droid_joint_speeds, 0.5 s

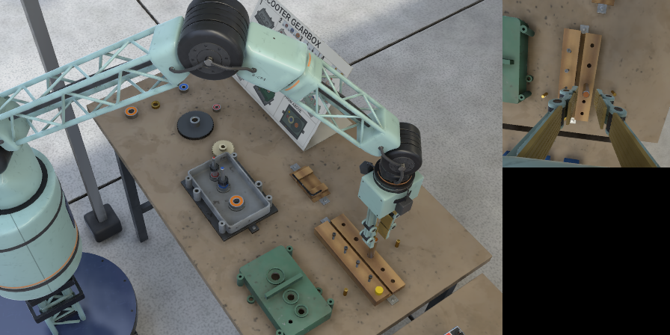R joints 40 53 78 0 49 51, 748 -596 125, 0 -1 -100, 100 0 0, 36. Torso joints 155. Camera 6 -1146 1547, 33 50 -80, 84 -55 0

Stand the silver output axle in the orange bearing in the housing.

[0.00, 0.04, 0.01, 0.00, -0.05, 0.00, 0.79, 0.000]
